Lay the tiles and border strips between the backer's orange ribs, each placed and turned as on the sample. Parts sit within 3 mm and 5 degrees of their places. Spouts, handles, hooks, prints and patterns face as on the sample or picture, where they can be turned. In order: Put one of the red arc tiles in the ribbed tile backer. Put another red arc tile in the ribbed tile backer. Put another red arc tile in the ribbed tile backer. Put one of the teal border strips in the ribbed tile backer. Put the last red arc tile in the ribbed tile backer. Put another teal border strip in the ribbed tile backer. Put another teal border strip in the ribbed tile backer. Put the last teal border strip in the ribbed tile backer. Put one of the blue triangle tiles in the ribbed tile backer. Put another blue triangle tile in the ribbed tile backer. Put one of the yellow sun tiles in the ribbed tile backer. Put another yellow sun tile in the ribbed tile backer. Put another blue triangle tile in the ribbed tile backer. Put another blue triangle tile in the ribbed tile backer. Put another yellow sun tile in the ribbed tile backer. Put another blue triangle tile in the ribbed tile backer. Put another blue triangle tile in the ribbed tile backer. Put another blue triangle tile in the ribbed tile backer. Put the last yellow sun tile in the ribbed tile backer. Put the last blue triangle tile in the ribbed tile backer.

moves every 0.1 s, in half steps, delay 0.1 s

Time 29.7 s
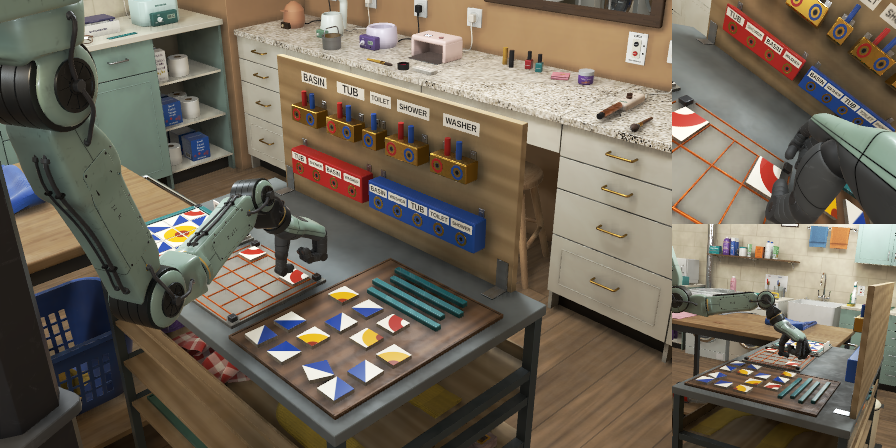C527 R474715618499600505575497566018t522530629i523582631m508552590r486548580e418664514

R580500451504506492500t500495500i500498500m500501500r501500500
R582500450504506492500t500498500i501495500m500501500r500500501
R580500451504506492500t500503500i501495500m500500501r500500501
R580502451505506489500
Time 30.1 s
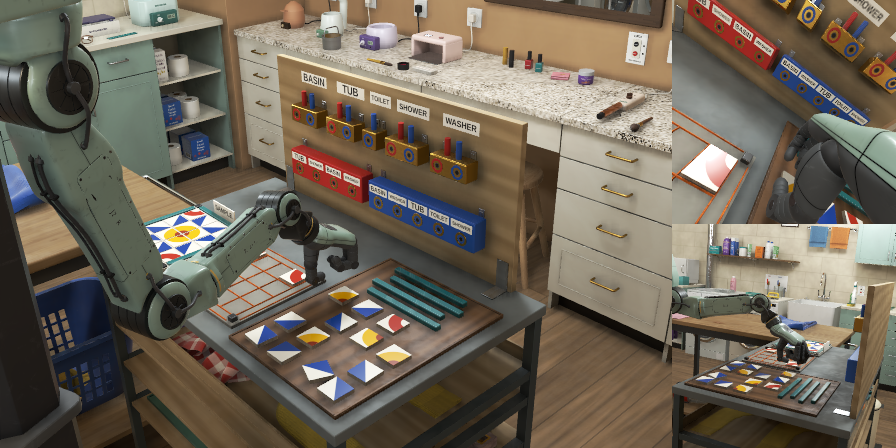C527 R492715607505600508578491563018t522529629i523579631m508553589r487548580e420665509

R580500451505506489500t500505500i500498500
R582500450504506492500t500504500
R580500451504506492500
R572506456504506492500t500500499i500497499m500500499r500500499
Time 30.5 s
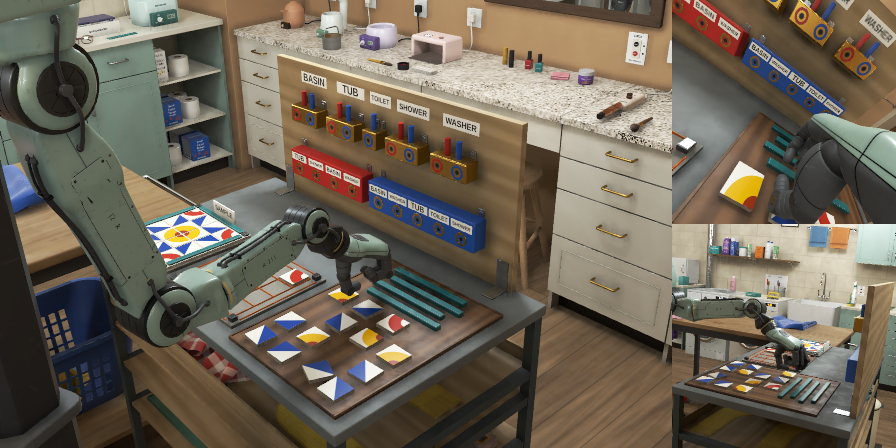C527 R510715596511599512579484559010t522535629i524576631m508553590r487548580e424665505

R558512464504504492500t500503498i501494498m500500496r500500497
R542516473t500501500i499500500m500500499r500500499
R527522483500502497500i500502501m500500501r500500501
R514530492500502497500
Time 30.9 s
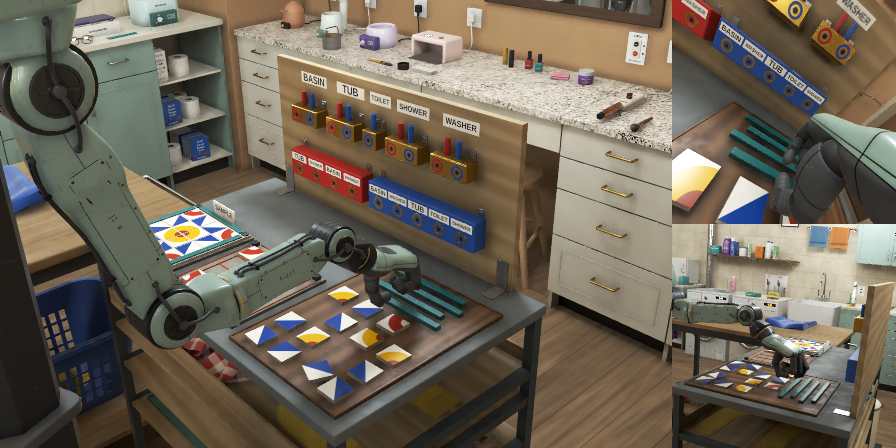C527 R523717588516598514580479556006t522538628i524572629m508552587r487548578e427665504

R502532499r500500501
R498520501
hold
R500500500
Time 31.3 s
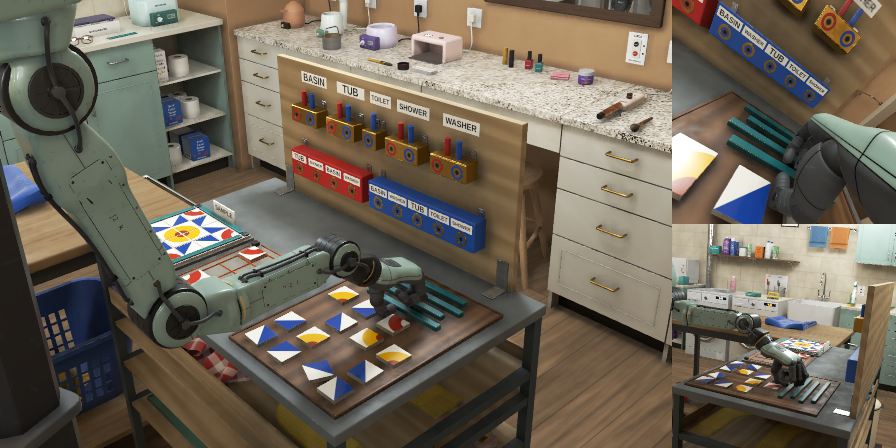C527 R525723587517598514580478555007t522537629i524576631m508552590r487548580e428665504

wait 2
Rt500503500i500496500
R500502500t500505500i500495500
Ri501495500
Ri500500499
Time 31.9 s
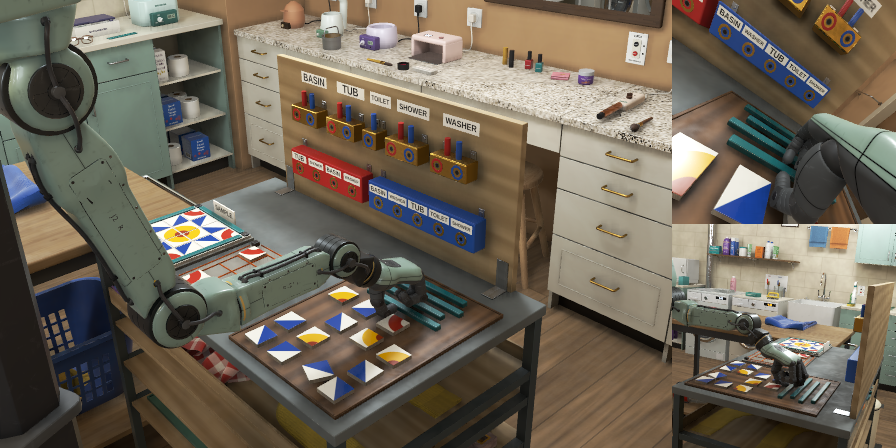C527 R525723587517598514580478555004t522540629i524573631m508552590r487548580e428665504

Rt500500499i500497499
Rt501504497i501493497m500500497r500500497
Rt501508495i502489495m500499496r500500496
Rt501509495
Rt501511495i502489495m500500496r500500496
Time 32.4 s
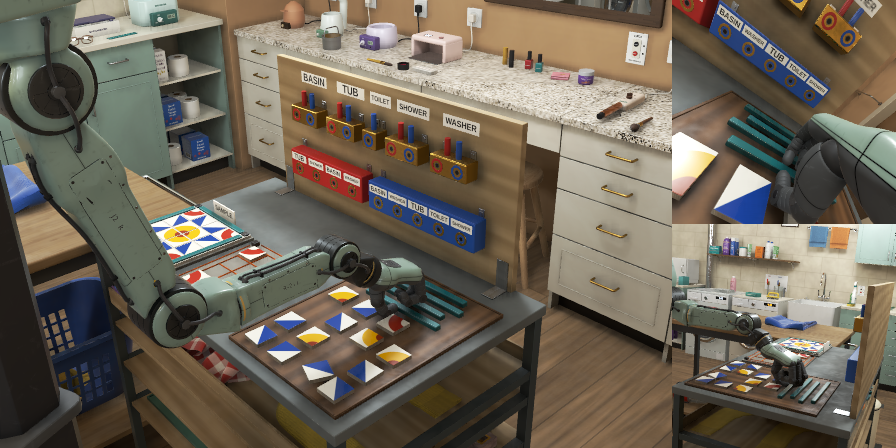C527 R525723587517598514580478555002t523540628i524571630m508552587r487549577e428665504

Rm500500496
Rm500500496r500500497
Rm500500496r500501497
hold
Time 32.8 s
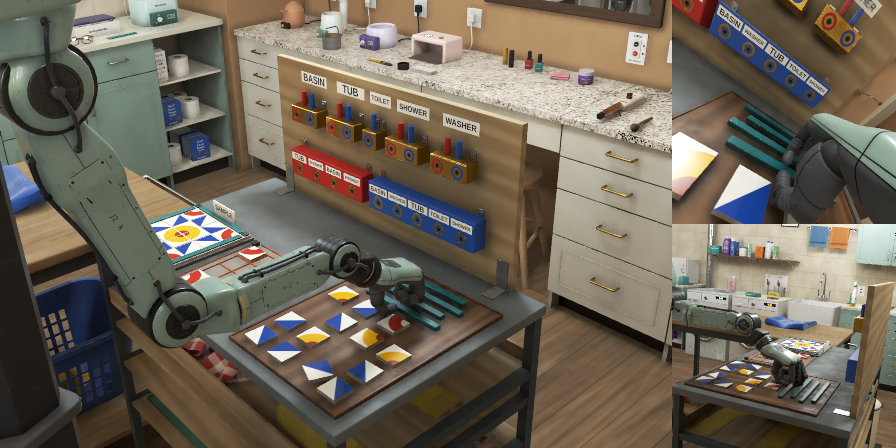C527 R525723587517598514580478555002t523540629i524571631m508552582r487549573e428665504

Rm500500496r500501497
hold
Rm500501497r500501497
R500498500
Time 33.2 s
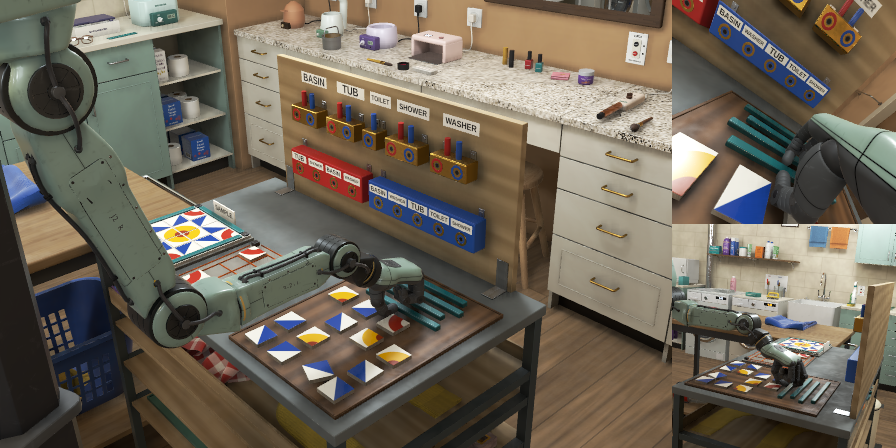C527 R525723587517598514580478555002t523540629i524571631m508552578r487550570e428665504

R500496500
R500486500m500501499r500501499
R500474500
R492470506500496500500
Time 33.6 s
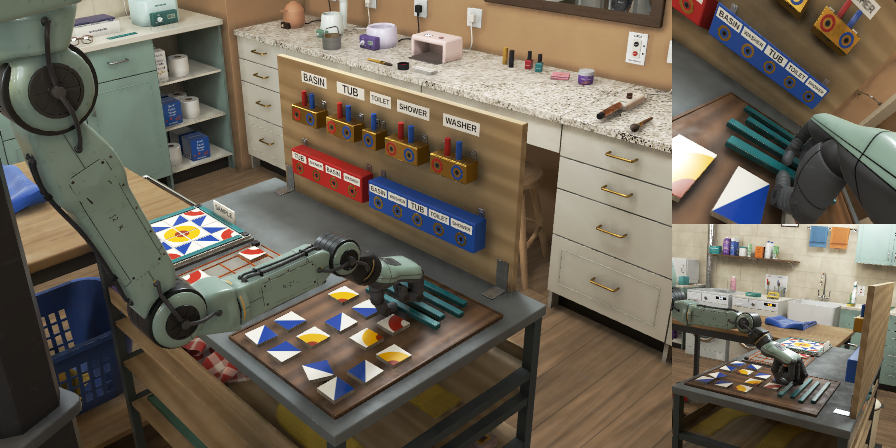C527 R525721587517598514580478555003t523540629i524570631m508554576r487551568e428665504

R478474511498490501500
R459478522496484501500
R440480533496474501500
R426486540496468501500
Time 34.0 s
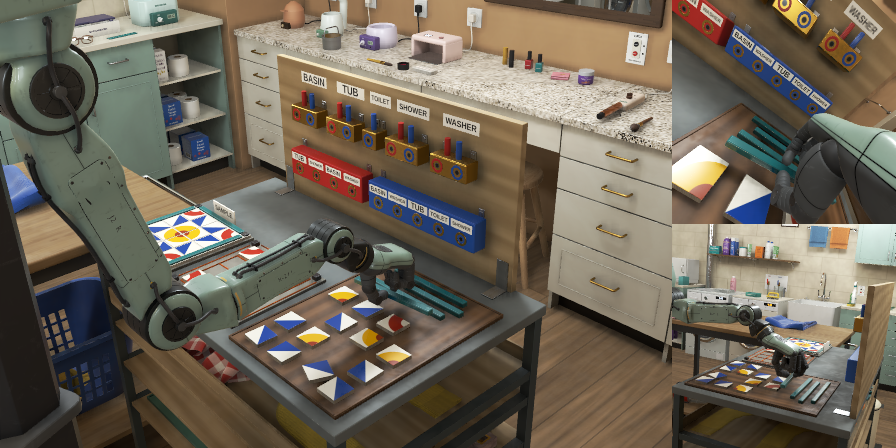C527 R518716591515598514575479563003t523540629i524570631m508554576r487551568e426665503

R419494545494464502500
R417498546494462502500
R416500544496462501500
R416500544497464502500
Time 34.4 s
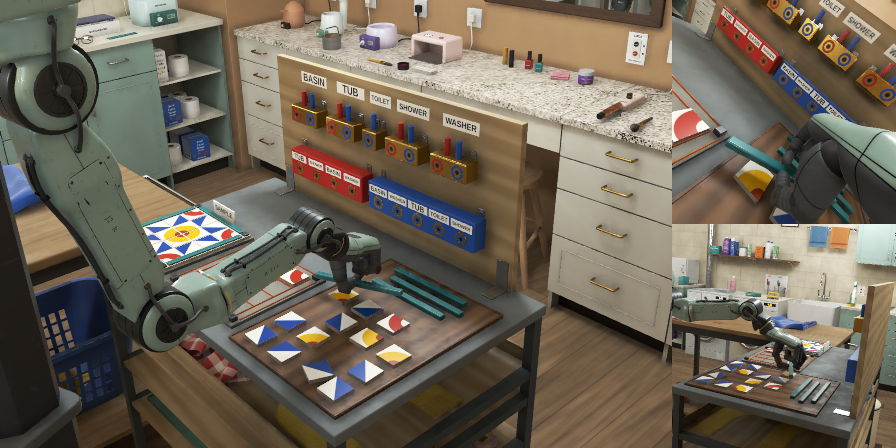C527 R501714600512598513555483582003t523540629i524570631m508554576r487551568e422666503

R415500546495464503500
R416498547495462503500
R417500546497462502500
R417500546497462502500
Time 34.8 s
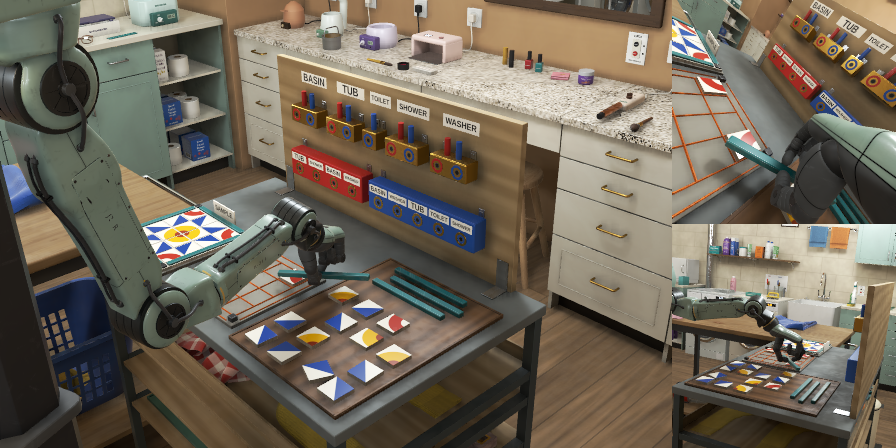C527 R482714610508599512530487594003t523540629i524570631m508554576r487551568e421666505

R416500544498462504500
R417498546498462504500
R417500546498462504500
R417500546500464503500
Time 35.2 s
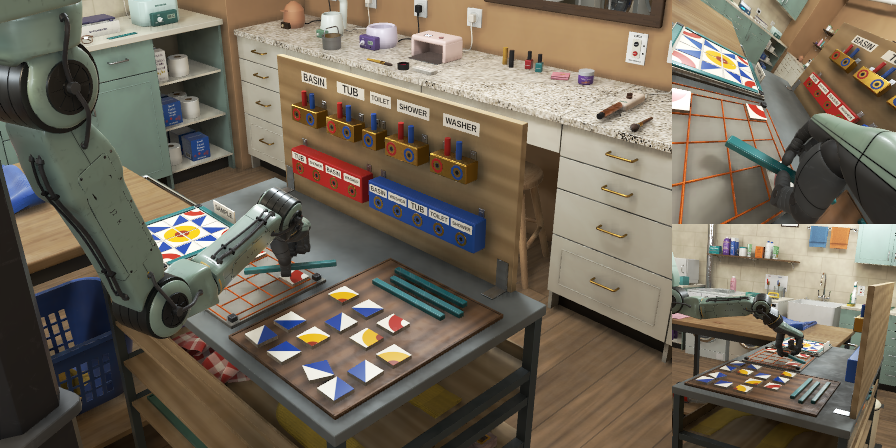C527 R463715620503599511502489599003t523540629i524570631m508554576r487551568e421665510

R417498546500464503500
R416498544498462504500
R417498546500462503500
R416500547501464504500
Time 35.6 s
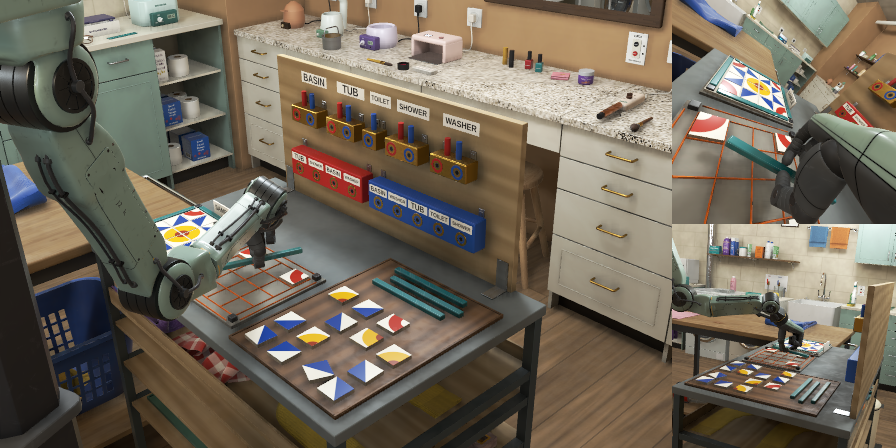C527 R445715630499600510475490596003t523540629i524570631m508554576r487551568e421662518

R416500547501464504500
R422498543501464504500
R433498537500470503500
R449504529500478503500
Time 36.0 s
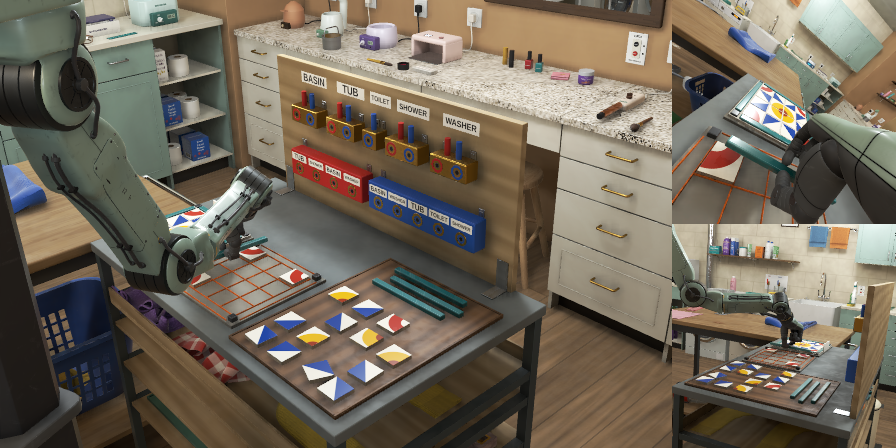C527 R427715640494599509450490586003t523540629i524570631m508554576r487551568e421658529

R464512518501484502500
R480514509501490502500
R491510504
R500504503
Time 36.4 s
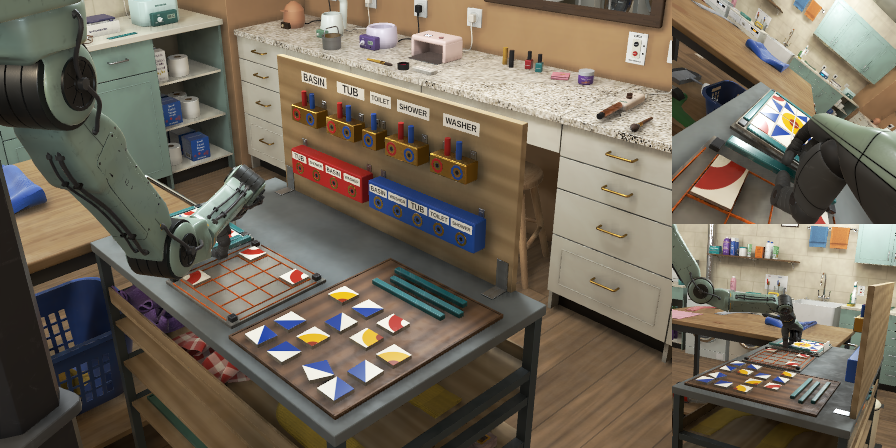C527 R420717643493599508441489580003t523540629i524570631m508554576r487551568e421654536

R503502500
hold
R500500500
hold
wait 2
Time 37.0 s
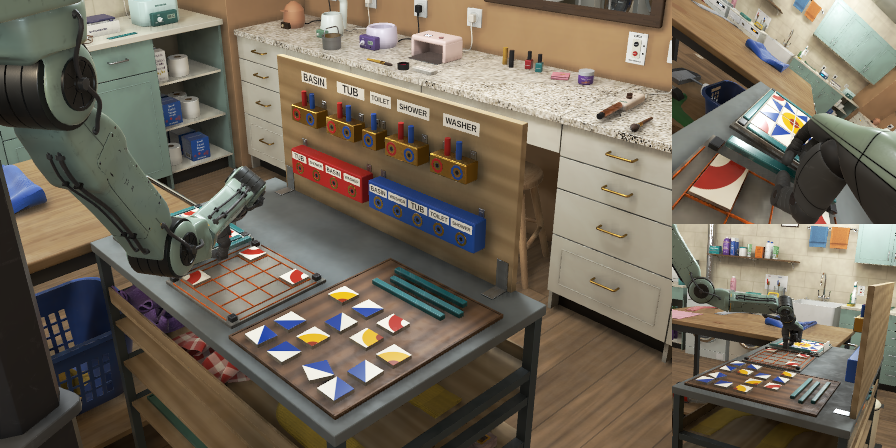C527 R420718644492599508441489580003t523540629i524570631m508554576r487551568e421654536

R502516499503502500500
R502528499
R499524498
R500508503
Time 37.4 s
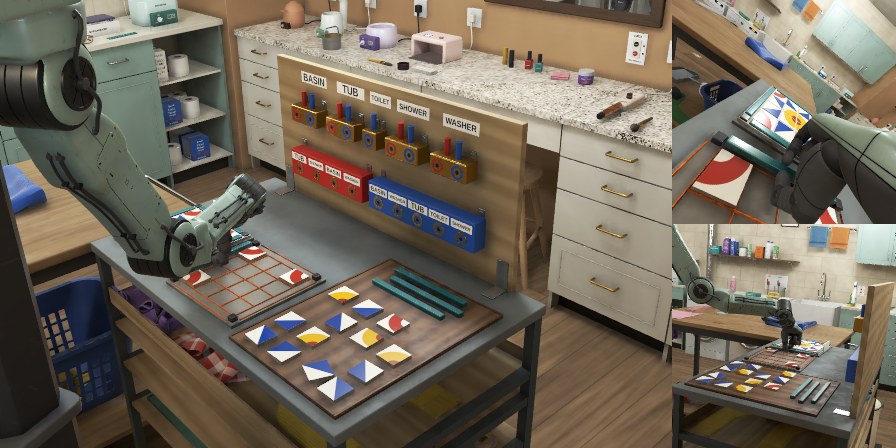C527 R420722644492599509442488581003t523540629i524570631m508554576r487551568e421654536

R500502500
hold
hold
hold
Rt501506497i501495498
